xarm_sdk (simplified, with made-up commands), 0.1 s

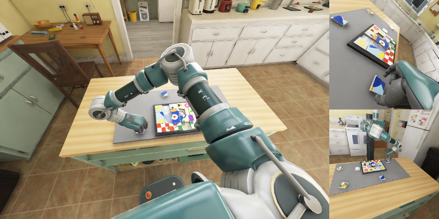R 416 15 47, -1 0 -100, -31 -95 0, 34, tips 15 13 125, 15 81 126, 6 44 74, -10 40 66, -21 39 60. Base. Camera 123 -26 574, 55 -19 -81, -33 -94 0
arm.set_servo_cartesian([416.4, 14.5, 46.9, 179.9, 0.4, -18.2])
arm.set_gripper_position(302)
arm.move_thumb(15.1, 13.2, 124.6)
arm.move_index(14.8, 80.9, 125.5)
arm.move_middle(6.1, 43.6, 74.3)
arm.move_ring(-9.6, 40.4, 65.8)
arm.move_little(-21.4, 39.3, 59.6)
base.move(0.0, 0.0, 0.0)

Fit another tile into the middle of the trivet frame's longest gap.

arm.set_servo_cartesian([416.4, 14.2, 41.5, 180.0, 0.4, -18.3])
arm.move_thumb(15.2, 13.0, 124.6)
arm.move_index(14.9, 81.1, 125.5)
arm.move_middle(6.1, 43.7, 74.1)
arm.move_ring(-9.6, 40.3, 65.0)
arm.move_little(-20.8, 39.4, 59.0)
base.move(0.2, 0.0, 0.0)
